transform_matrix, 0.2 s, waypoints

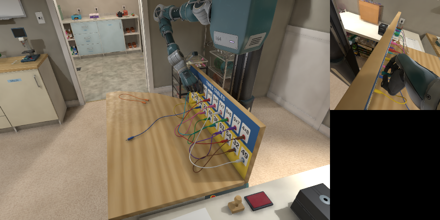R 121 -127 176, -38 15 -91, 33 95 1, 0, tips 15 35 106, 19 56 108, 7 45 63, -10 43 56, -22 41 51. Base. Camera 771 601 689, -43 -72 -55, -85 53 -4
matrix: -0.864 0.325 -0.384 0.121 0.291 0.945 0.146 -0.127 0.410 0.015 -0.912 0.176; gripper: 0.000; thumb: 0.015 0.035 0.106; index: 0.019 0.056 0.108; middle: 0.007 0.045 0.063; ring: -0.010 0.043 0.056; little: -0.022 0.041 0.051
base: 0.000 0.000 0.000

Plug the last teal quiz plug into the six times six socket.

matrix: -0.835 0.399 -0.380 0.110 0.358 0.917 0.177 -0.125 0.419 0.012 -0.908 0.177; thumb: 0.020 0.055 0.094; index: 0.024 0.036 0.093; middle: 0.007 0.045 0.064; little: -0.021 0.041 0.052
